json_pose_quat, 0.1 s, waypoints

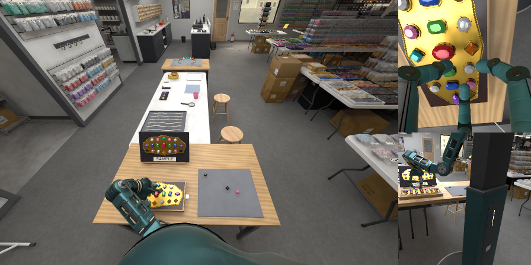R 441 144 78, 0 0 -100, -54 84 0, 40, tips 0 -29 152, 24 14 152, -25 14 152. Base. Head -19 45. Camera 105 -27 833, 67 -24 -71, -33 -94 0
{"arm": {"position": [0.441, 0.144, 0.078], "rotation": [0.002, -0.279, 0.960, 0.002], "gripper": 0.040, "thumb": [0.000, -0.029, 0.152], "index": [0.024, 0.014, 0.152], "middle": [-0.025, 0.014, 0.152]}, "base": [0.000, 0.000, 0.000], "head": [-0.339, 0.786]}

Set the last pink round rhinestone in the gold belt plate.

{"arm": {"position": [0.428, 0.082, 0.082], "rotation": [0.002, -0.258, 0.966, 0.002], "gripper": 0.043, "index": [0.026, 0.014, 0.152], "middle": [-0.026, 0.015, 0.153]}}
